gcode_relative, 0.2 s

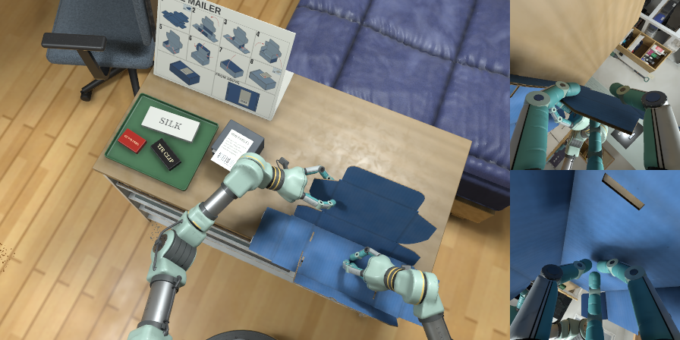R 543 -98 762, 12 60 -79, -99 1 -14, 10, tips 0 -14 146, 10 6 146, -12 6 147. L 661 45 872, 29 -84 -46, 92 10 39, 49, tips 0 33 147, 29 -16 147, -28 -16 147. Base. Camera 260 64 2052, 30 15 -94, 43 -90 0

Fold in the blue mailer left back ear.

T1 G91 G1 X0.0 Y0.0 Z0.0 A0.0 B0.0 C0.0 S31.1
T2 G91 G1 X-19.7 Y0.6 Z5.2 A2.1 B-4.1 C-5.1 S49.2
T2 M100 (index) 0.7 -1.0 0.1
T2 M100 (middle) -0.3 -0.2 -0.9
